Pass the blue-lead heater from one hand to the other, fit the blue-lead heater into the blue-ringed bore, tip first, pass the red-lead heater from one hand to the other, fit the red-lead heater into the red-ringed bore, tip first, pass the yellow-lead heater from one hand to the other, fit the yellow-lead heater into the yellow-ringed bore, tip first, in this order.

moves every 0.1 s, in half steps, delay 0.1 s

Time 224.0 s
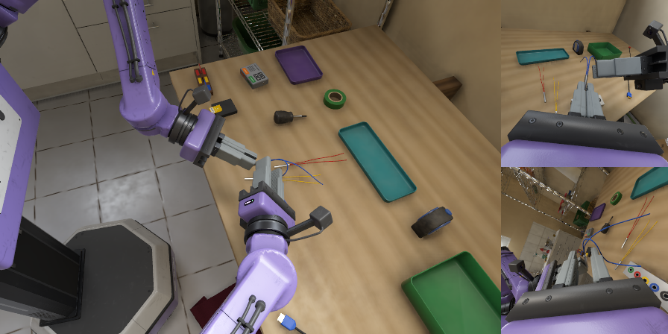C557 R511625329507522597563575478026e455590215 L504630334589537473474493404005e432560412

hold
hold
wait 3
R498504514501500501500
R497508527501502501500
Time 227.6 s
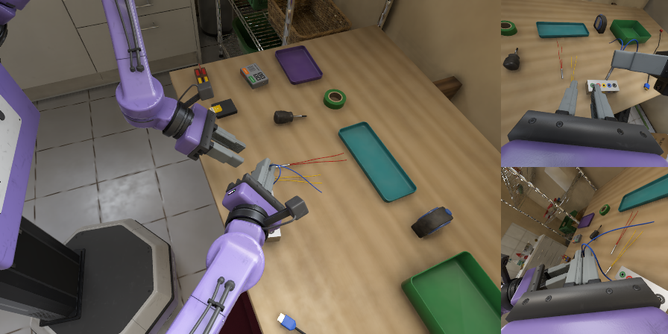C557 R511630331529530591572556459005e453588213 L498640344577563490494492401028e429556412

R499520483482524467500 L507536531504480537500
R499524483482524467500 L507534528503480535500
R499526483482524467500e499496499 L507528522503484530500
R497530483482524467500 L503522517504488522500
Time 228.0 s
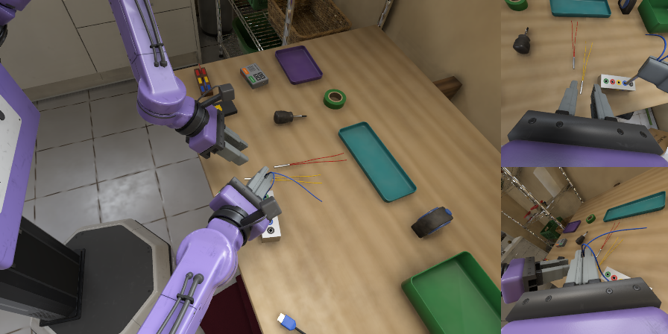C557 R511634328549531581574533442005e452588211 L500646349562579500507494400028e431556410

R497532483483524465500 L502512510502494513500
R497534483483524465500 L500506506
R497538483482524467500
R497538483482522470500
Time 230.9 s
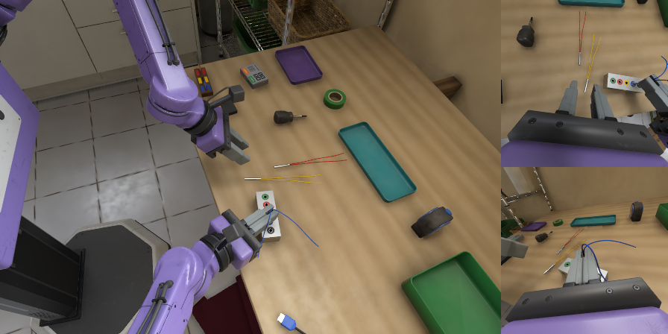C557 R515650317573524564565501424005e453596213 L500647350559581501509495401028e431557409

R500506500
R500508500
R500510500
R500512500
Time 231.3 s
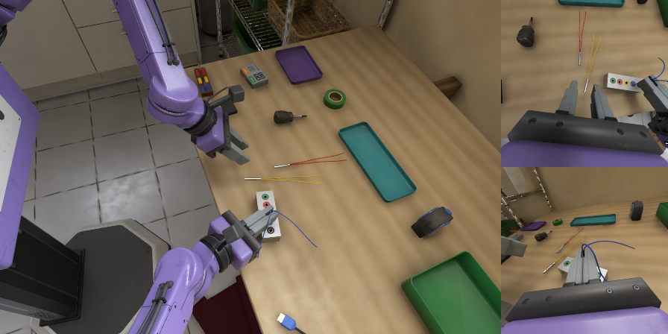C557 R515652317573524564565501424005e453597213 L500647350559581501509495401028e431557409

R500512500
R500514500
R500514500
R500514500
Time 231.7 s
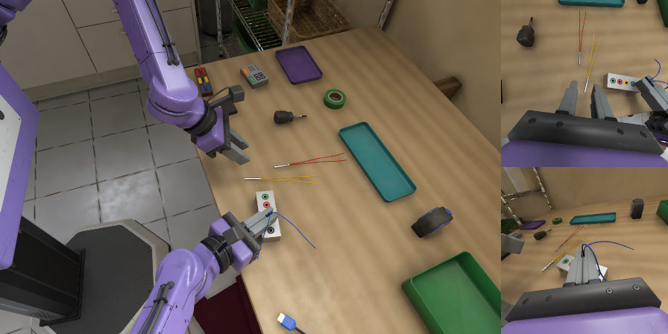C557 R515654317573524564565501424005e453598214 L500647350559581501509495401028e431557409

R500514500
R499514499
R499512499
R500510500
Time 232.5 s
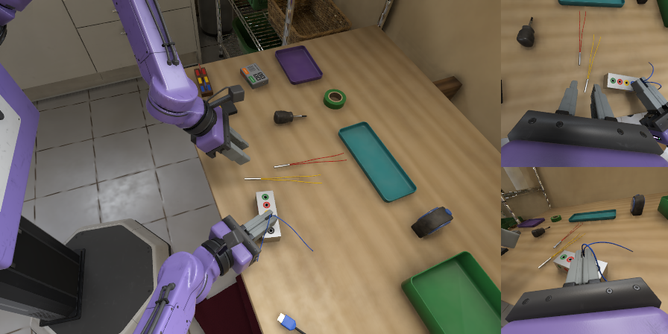C557 R515657317573524564565501424005e454599214 L500647350559581501509495401028e431557409

R500502500499500501510
R500502500500500500505 L500500500
hold
R499500501
hold
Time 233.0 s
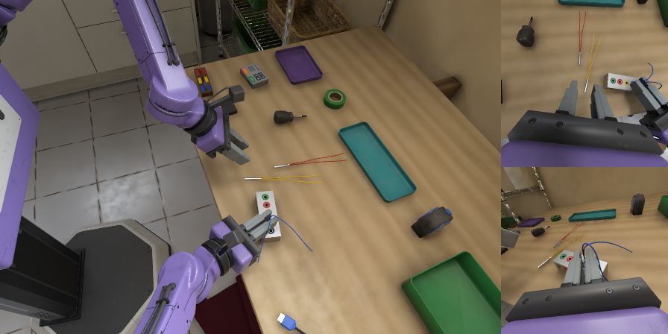C557 R515657317573524564565501424010e454599214 L500647350559581501509495401028e431557409

hold
hold
R484490485
R469478471
R459454465
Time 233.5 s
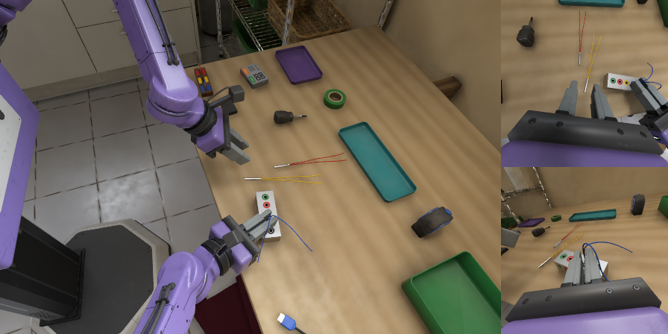C557 R513656316573524564565501424010e452599212 L500647350559581501509495401028e431557409

R464434472501500501500 L500498500501498501500
R470420488506498508500 L514498502502494507500
R476420505515498516500 L531504507502490515500
R478430521522496526500 L556524516502486521500
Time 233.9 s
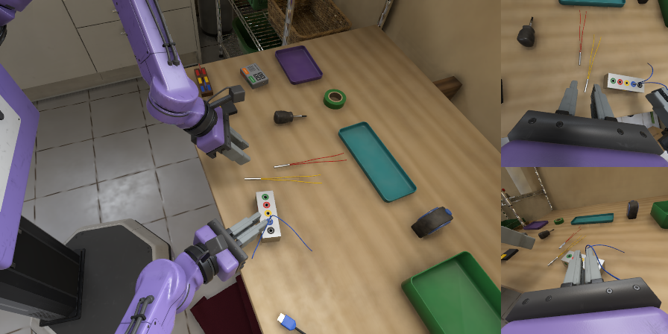C557 R507644312572525565566506425010e445593205 L502647351556583504512496401028e432557408

R480446531528496531500 L570546521502486524500
R480462533531494534500 L567554521502488521500
R483476533530496533517 L552548518501492514500
R486486527525496526500 L529530510502496507500
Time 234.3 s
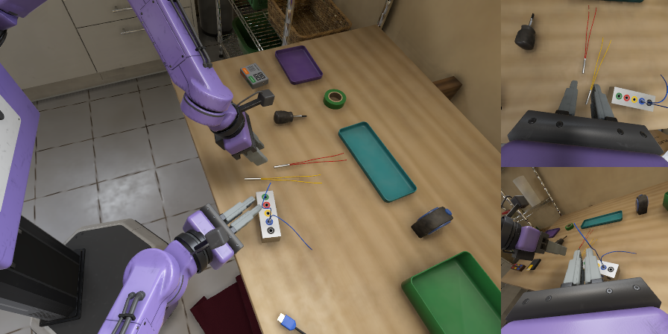C557 R504637317566527571564530429014e444591204 L513655354544589508519500402028e438565403

R487492520518496519500
R492496512510498512500
hold
R499500501501500501500
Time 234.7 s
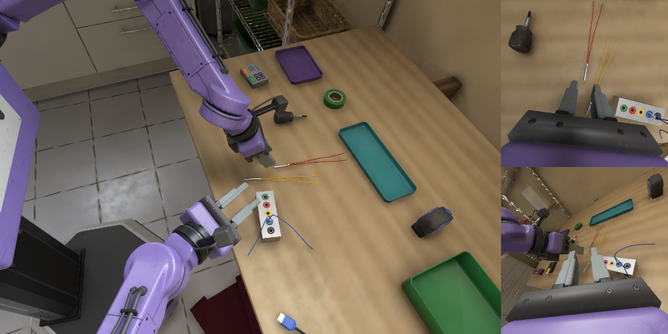C557 R502636320562527574561542433027e445591205 L514657355543590509520500402028e439567402

hold
R500500500
hold
hold
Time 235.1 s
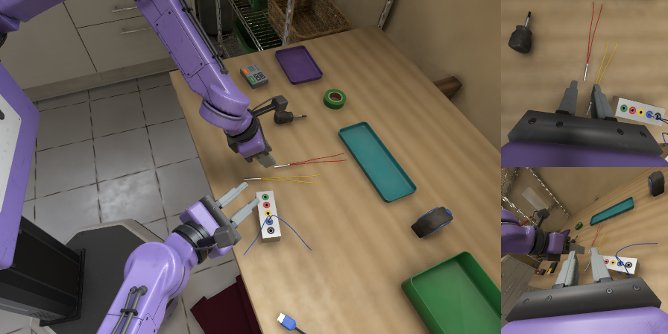C557 R502636320562526574561542433027e445592205 L514657355544590509520500402028e439567402

hold
hold
hold
hold
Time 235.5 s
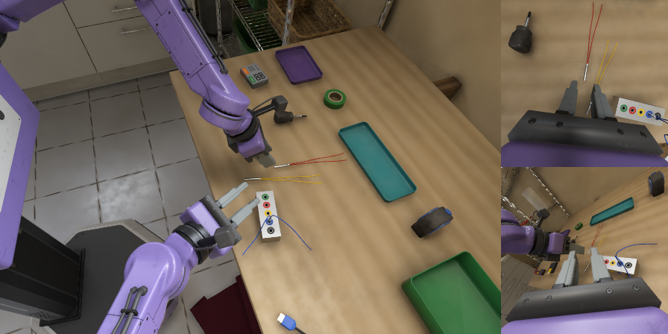C557 R503636320562526574562542433027e445592205 L514657355544590509520500402028e439567402

hold
hold
hold
hold
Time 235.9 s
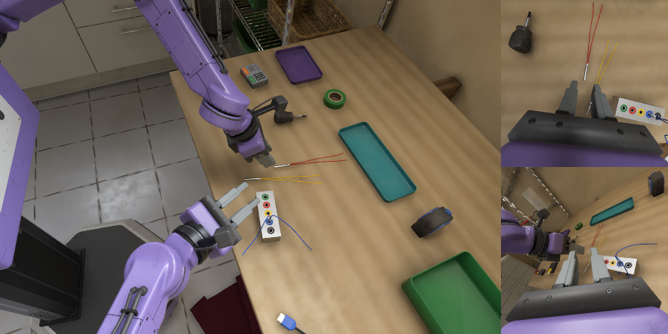C557 R503636320562526574562542433027e445592205 L514657355544590509520500402028e439567402

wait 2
L516514504500498500494
L530528506
L540542507
L537544507499500499500
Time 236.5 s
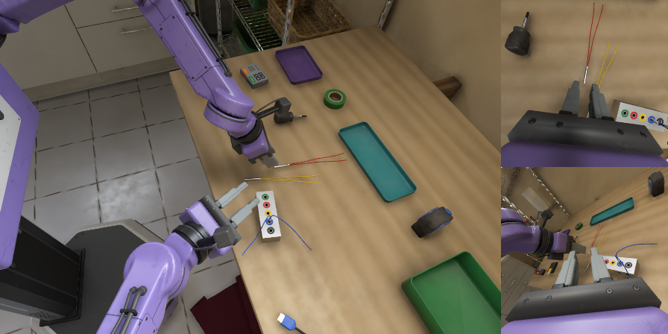C557 R502636320562526574562542433027e445592205 L518660355543590510521500402022e441571401

L528542505
L517534505
L509522502
hold
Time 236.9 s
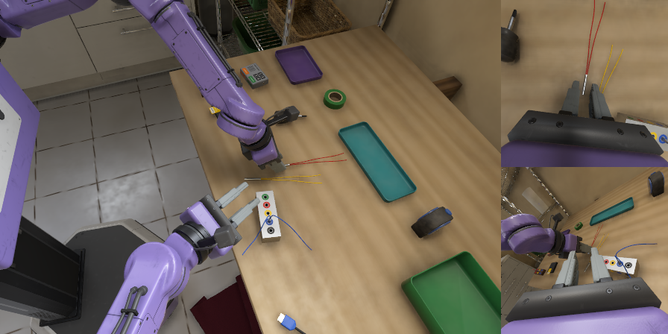C557 R503636320562526574562542433027e445592205 L522667356544589509521500402022e442576399

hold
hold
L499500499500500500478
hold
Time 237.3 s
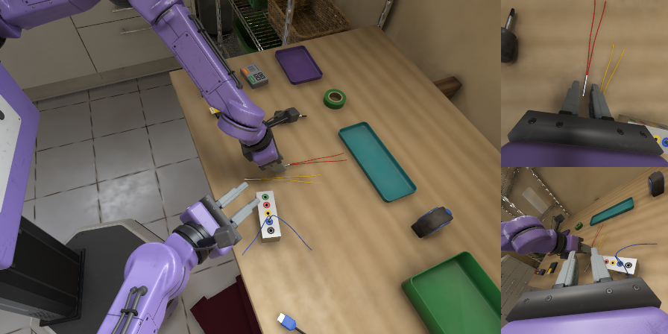C557 R502636320562526574562542433027e445592205 L522667356544589509521500402004e443576399

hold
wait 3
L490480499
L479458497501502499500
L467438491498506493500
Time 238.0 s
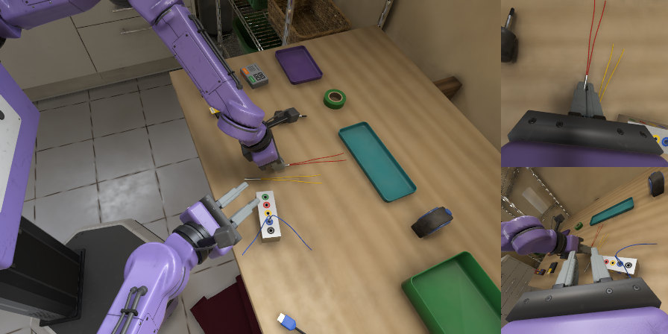C557 R503636320562526574562542433027e445592205 L521665356544589509521500402005e442574400

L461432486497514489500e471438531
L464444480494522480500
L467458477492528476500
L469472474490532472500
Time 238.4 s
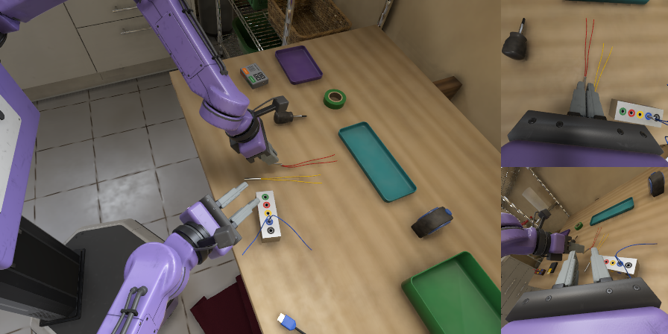C557 R502636320562526574562542433027e445592205 L515655353552586503512497401000e437565405

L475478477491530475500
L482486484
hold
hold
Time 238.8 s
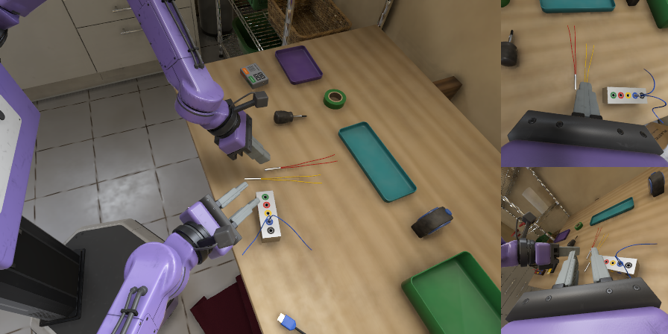C557 R502636320562526574562542433027e445592205 L511652350562578491496492400000e434564411

hold
L502500504502494507516
L503502508505488513500
L506502514508480521500
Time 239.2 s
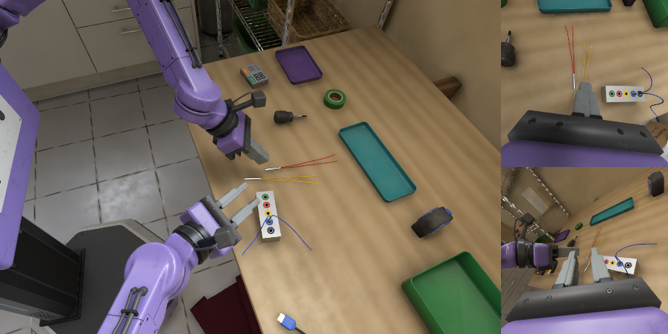C557 R503636320562526574562542433027e445592205 L511652350561579492498492400016e434563410

L509508517510476528500
L513524515511476529500
L515546514508480527500
L516562509
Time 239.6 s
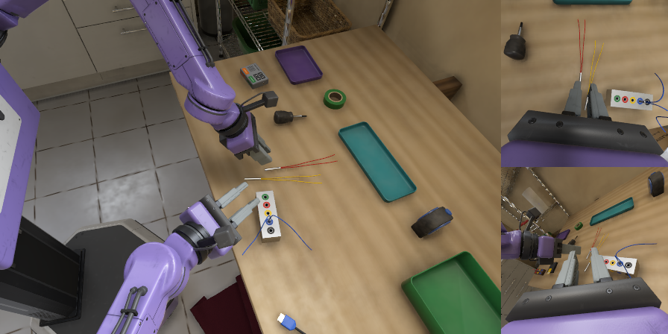C557 R502636320562526574562542433027e445592205 L513654353548587504512498401016e438565403

L516568506502494507500
L513558504
L509546502
L504526501
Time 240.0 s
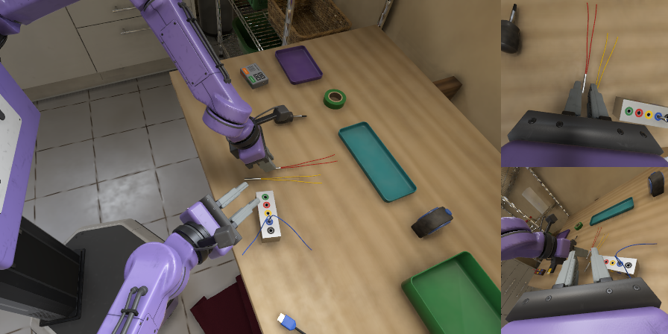C557 R503636320562526574562542433027e445592205 L516666354544590507516500401016e441572400

hold
hold
L501500501
L500500500500500500484
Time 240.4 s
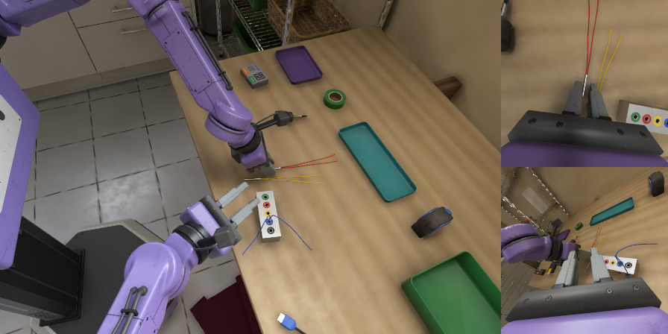C557 R503636320562526574562542433027e445592205 L516667354544590507515500401016e441573400

hold
L500500500
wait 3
L490478499
L479456497
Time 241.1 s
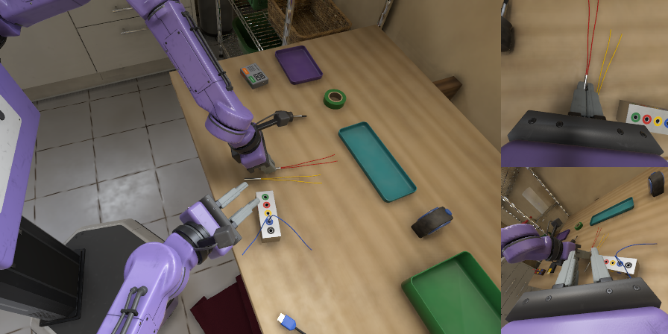C557 R503636320562526574562542433027e445592205 L516667354544590507515500401005e441573400

L467436491498506493500
L463432487495514487500
L465442484492524479500
L471456481489530474500
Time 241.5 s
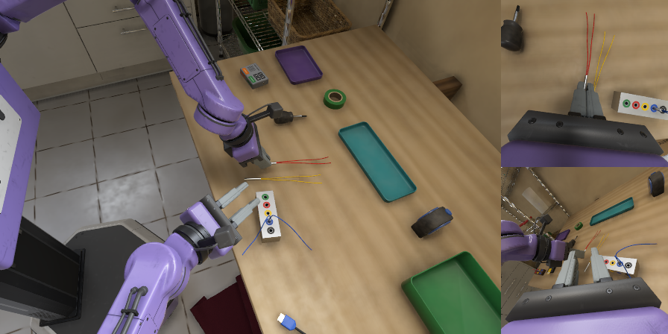C557 R502636320562526574562542433027e445592205 L511657352548588503511498401005e437564405

L474468481487532469500
L475470480486534468500
L474470478486534468500
L474470478486534468500
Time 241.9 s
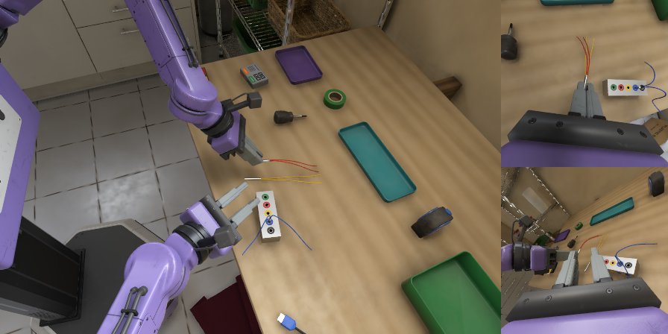C557 R503636320562526574562542433027e445592205 L506651349563576485489490401005e431562415

R494494503504498504500 L474470478487534467500
R489488506507498510500 L474470478487534467500
R482480511513496518500 L474468478487534467500
R476474514519494523500 L471468479486534468500
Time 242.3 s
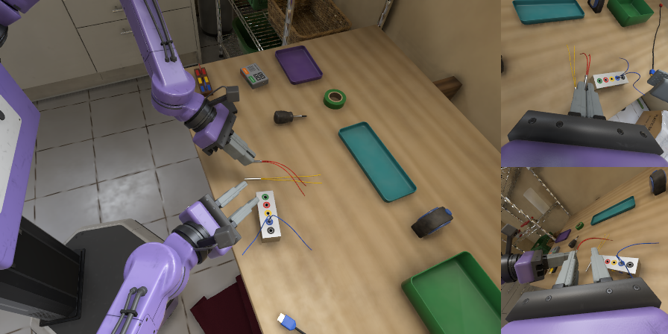C557 R502635321561526575561545435027e444591204 L502646346571563469470488405005e426568426

R472470518522492526500 L471468481487534467500
R471470522524492527500 L469468480487536467500
R479476535522492526500 L472468480489534468500
R486488547519494523500 L474470481489532471500
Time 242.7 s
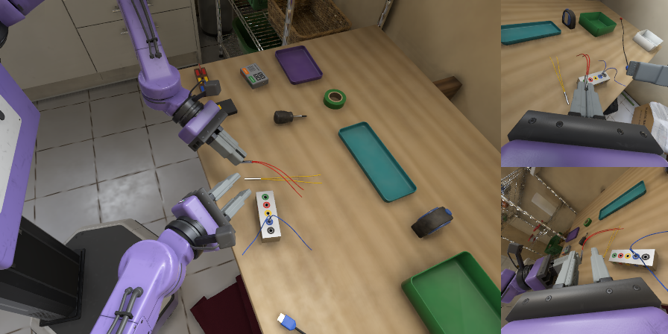C557 R497630324553525581554564445027e443591203 L497640342573545448447489416005e420579436

R498500550513496515500 L478476485489526476500
R503508544507498510500 L483484489492520482500
R505510527 L488490495
L494494497
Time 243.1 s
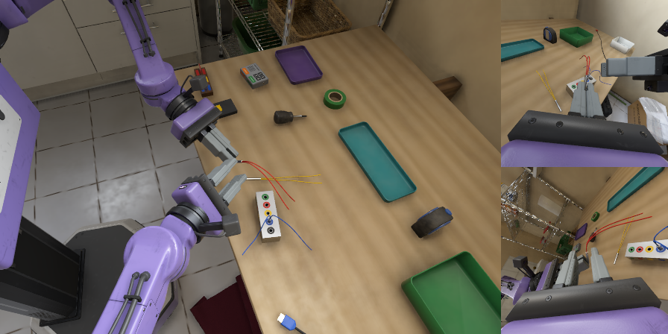C557 R497630332549524584550571450027e449593208 L493637339570534437436493424005e415587441

R500502503 L499498499499502499500
hold
hold
hold
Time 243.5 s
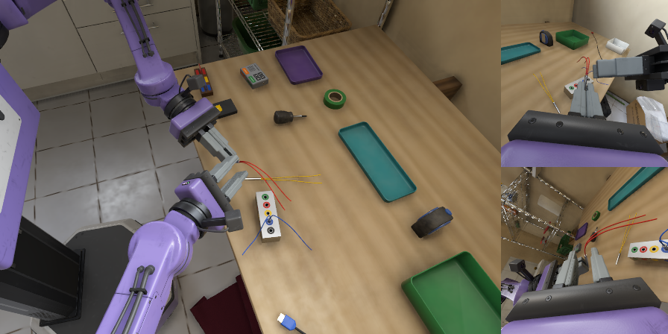C557 R497630332549524584550571450027e449593209 L493636339570533437435493424005e414587441

hold
R505506510
R509512522
R512514528
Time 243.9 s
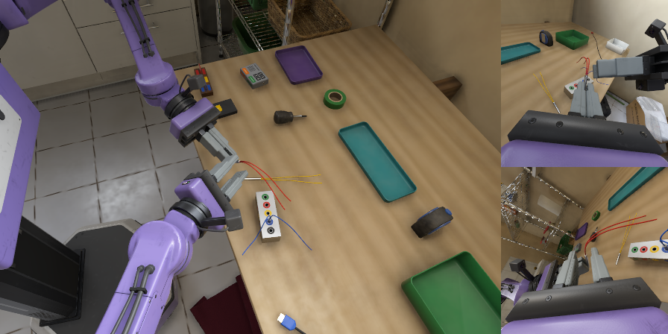C557 R497631333549524584550571450027e450594210 L493636339570533437435493424005e414587441

R512510525
R508504515
hold
hold
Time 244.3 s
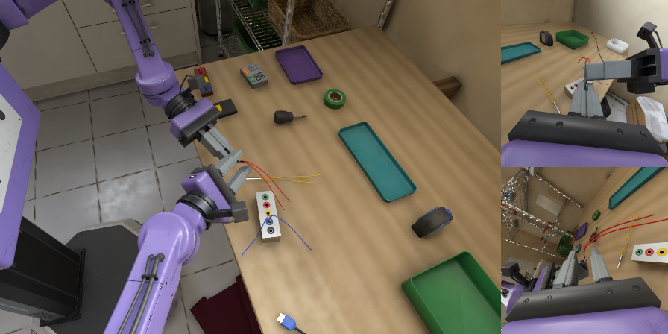C557 R499632337549524584550571450027e453595213 L493636339570533437435492424005e414587441

hold
R500500500500500500474
hold
hold
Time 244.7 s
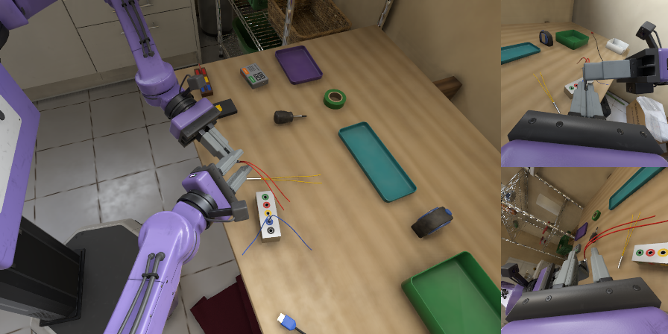C557 R499632337549524584550571450005e453595213 L493637339570533437435492424005e414587441

hold
hold
hold
hold
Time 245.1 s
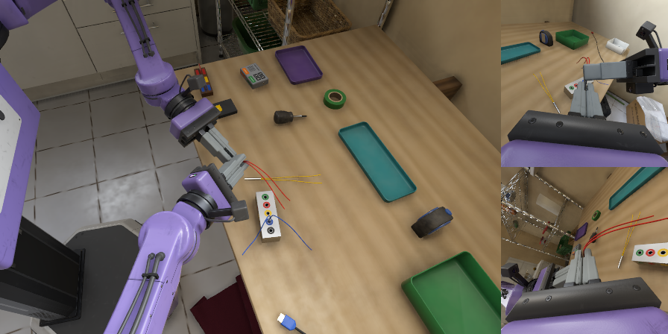C557 R499632337549524584550571450005e453595213 L493637339570533437435492424005e414587441

L500498500500500500512
hold
hold
hold
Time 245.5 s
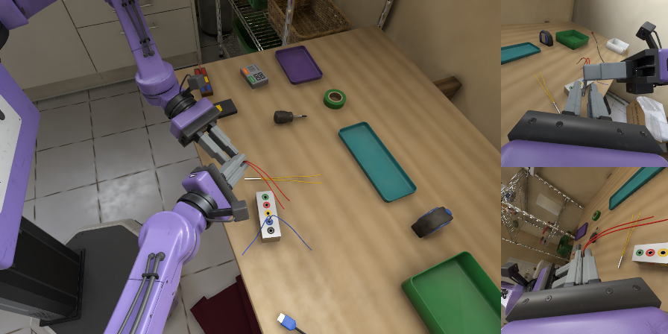C557 R499632337549524584550571450005e453595213 L493636339570533437435492424017e414587441

L493500505
L479500516
R500500500499500499500 L466500528501498501511
R504500498494500492500 L460504537505492507500
R507500498487500485500 L466510534508484515500
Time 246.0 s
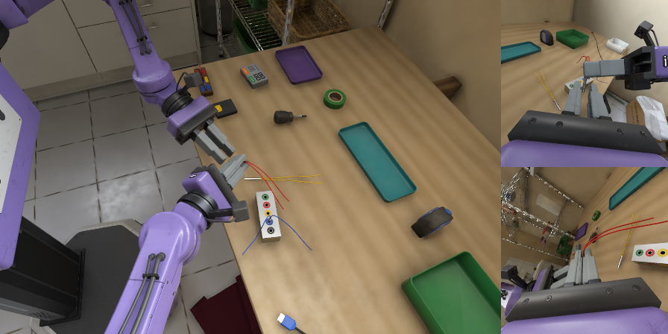C557 R499633337549524584550571450005e453594213 L490636342570533437435492424027e410586444

R511502494481500477500 L480518525511478524500
R515506492476502470500 L492524514514474529500
R518510489475502466500 L499526510515472533500
R519512491472502463500 L499526510515470533500
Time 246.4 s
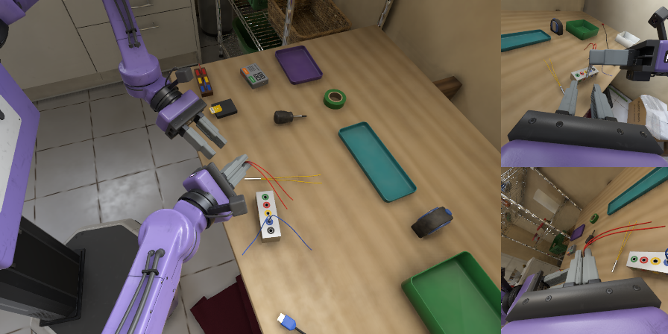C557 R501633336553526581559557443005e454591215 L486639346572546448446489416028e412576441

R519516491472502463500 L499526510515470533500
R518520492472502463500 L496526510517470532500
R519526491472502463500 L498524509517470532500e538430435
R517532491472502463500 L496524507517472532500e534436434
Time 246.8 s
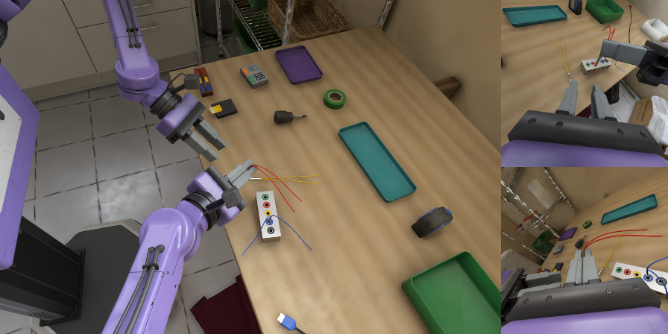C557 R504636335560526576568533435005e457589217 L486644348569563465464488407028e419565432

R517536491473502464500 L496520507514472532500e529446437
R515538492475502468500 L496518507512476528500e525460444
R512532492481502474500 L496514507509480522500
R508524497487500482500 L496510504508486515500
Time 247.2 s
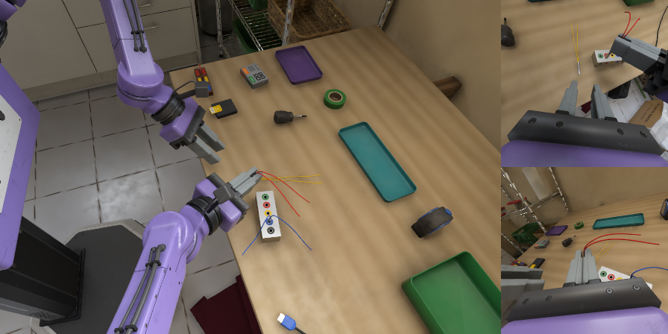C557 R507642333566525571572508431005e459590220 L485647349561577481481491402028e423557422

R504514498493500490500
hold
hold
hold
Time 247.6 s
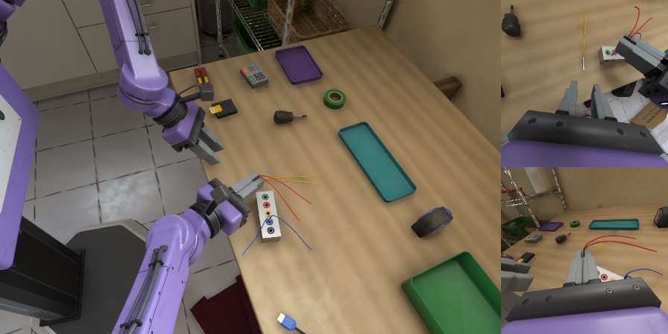C557 R508644333567524570572500431005e459591221 L485648350558580486486493401028e424556420

hold
R514500485
R526502472
R533510465
R529520469
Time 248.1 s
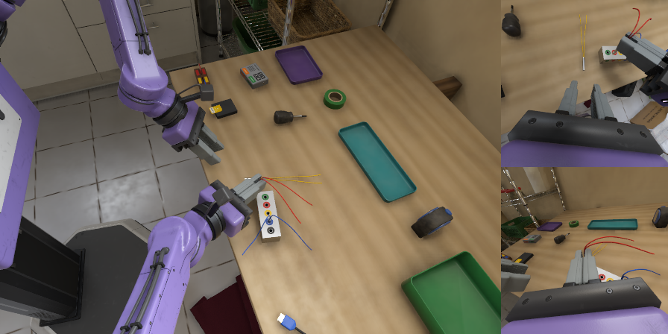C557 R510644330567524570572500431005e458591219 L485648350558580486486493401028e424556420

R519528479
R510528490
R503522497
hold
